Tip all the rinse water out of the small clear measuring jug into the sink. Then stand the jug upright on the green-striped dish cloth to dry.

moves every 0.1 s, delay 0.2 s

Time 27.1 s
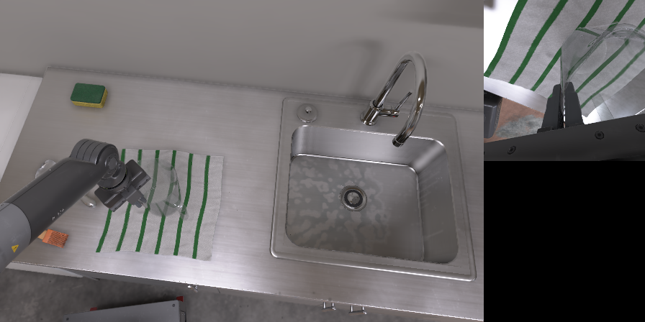C566 R436725321514599494569494572004e393623240

R500502500
hold
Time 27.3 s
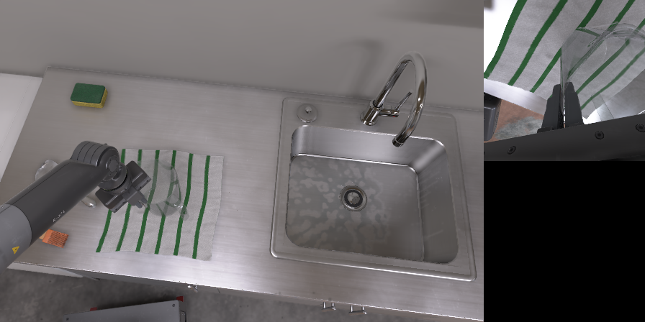C566 R437725321514599495569493572004e393623240

hold
R500502500499500500535
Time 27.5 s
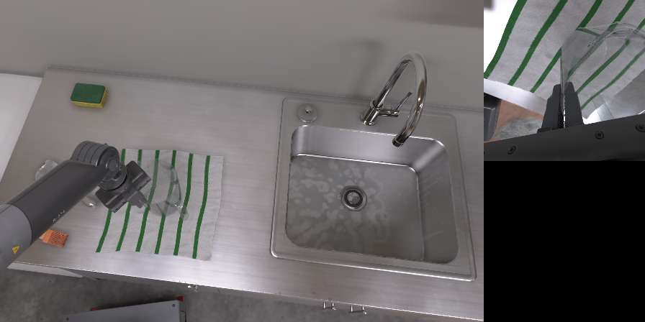C566 R437725321514599495569493572004e394623240

hold
hold
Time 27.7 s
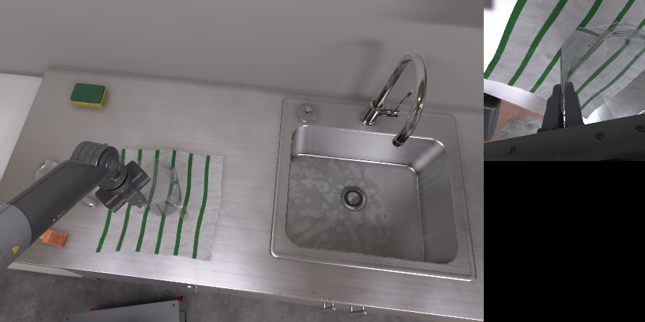C566 R437725321514599495569493572004e393623240

hold
hold
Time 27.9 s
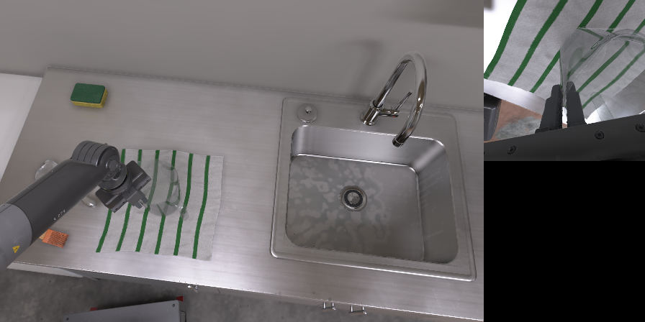C566 R437725321514599495570494572013e394623240

hold
hold
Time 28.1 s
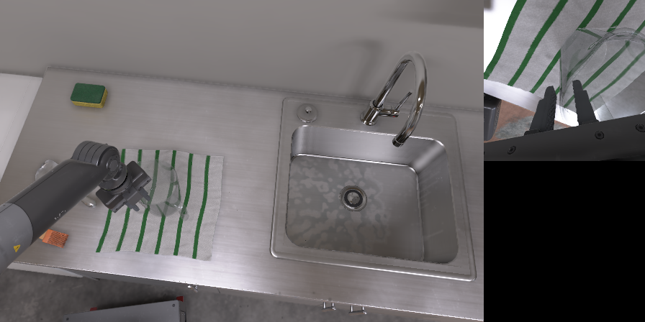C566 R437726321514599495570494572031e394623240

hold
R500497499
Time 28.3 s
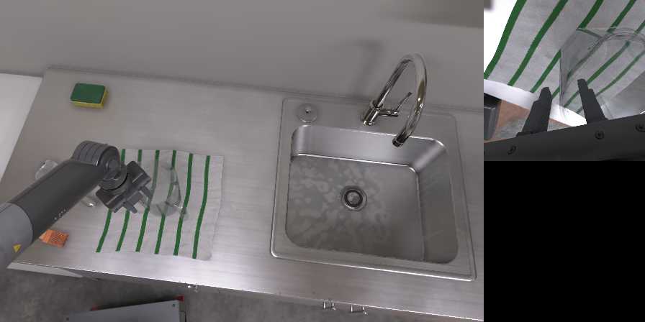C566 R437726321514599495570494572039e394623241

R500491499
R499480500
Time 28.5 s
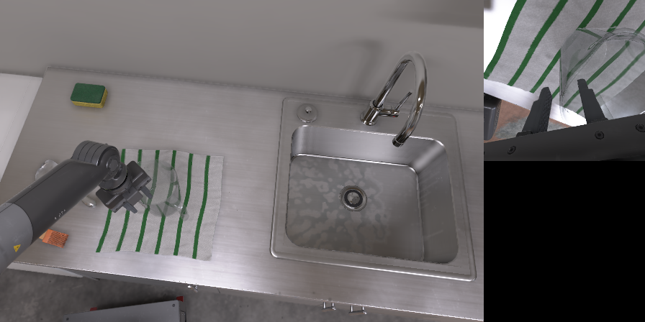C566 R437726321514599494570494572039e394623241

R498467501
R497457501
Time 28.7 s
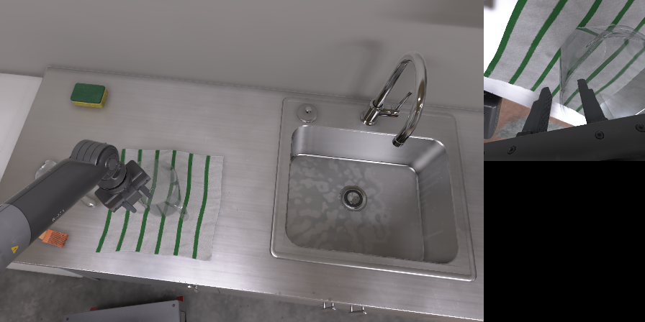C566 R437723321514599494570494572039e393623240

R497452501
R497452501
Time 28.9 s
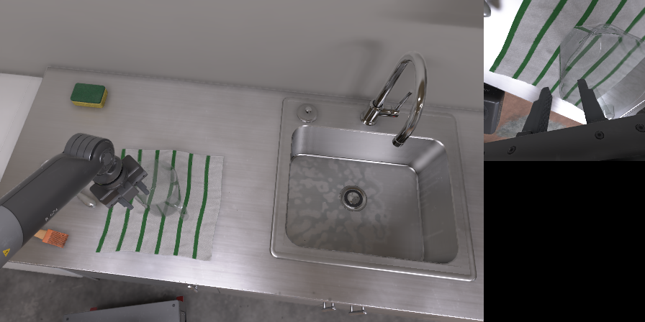C566 R436715321514599495569494572039e393623237

R498454500
R499462500
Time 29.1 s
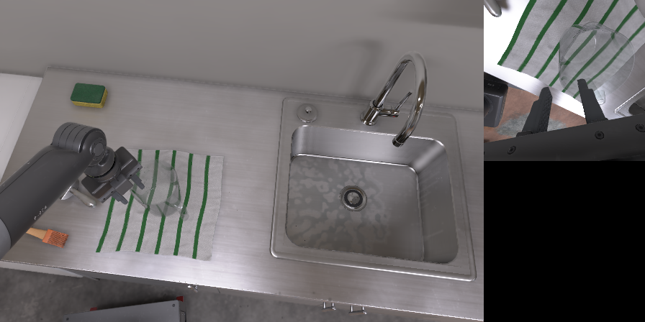C566 R435705322514599495569494572039e392622234

R499474500
R499486500
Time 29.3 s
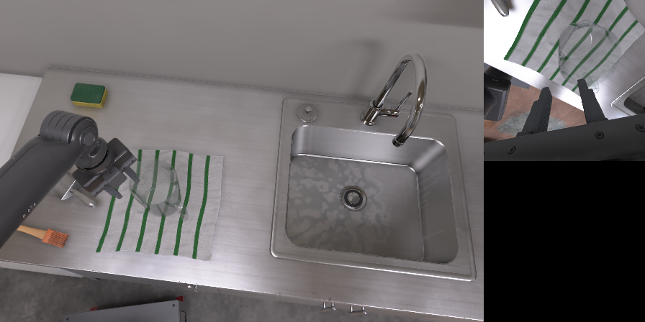C566 R435696322514599495569494572039e391622232

R500494500
hold
